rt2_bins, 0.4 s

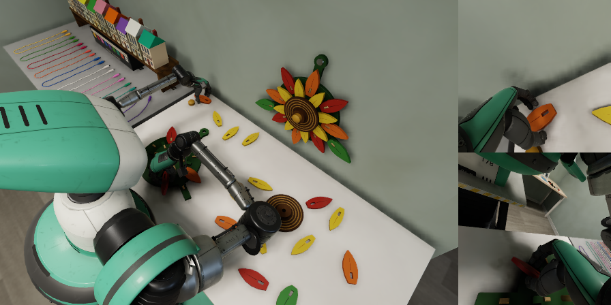R 262 125 53, -2 1 -100, -77 63 2, 24, tips 15 27 125, 23 66 125, 6 67 125, -10 40 66, -21 40 59. L 685 406 15, 1 0 -100, -98 -22 -1, 52, tips 15 -13 124, 24 -80 125, 6 -81 125, -10 -41 66, -22 -40 59. Base. Camera 85 -392 855, 43 44 -79, 71 -70 0

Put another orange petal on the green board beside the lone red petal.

0 129 128 127 128 128 128 173 128 124 129 128 132 128 128 132 128 128 128 128 128 128 128 128 128 128 128 128 128 119 128 128 128 128 128 128 128 128 128 128 128 128 128 128 128 128 128 128
